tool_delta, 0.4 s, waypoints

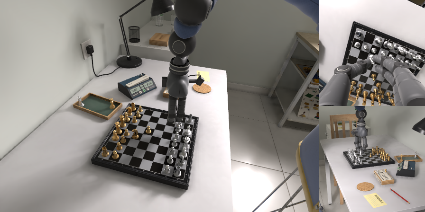R 70 436 508, 0 100 0, 3 0 -100, 5, tips 0 -12 177, 15 11 178, -15 19 178. Camera 532, 2 62 79, 100 -4 0

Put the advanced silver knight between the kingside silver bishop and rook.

R519499500500501441496t500501500i500496498m500500500
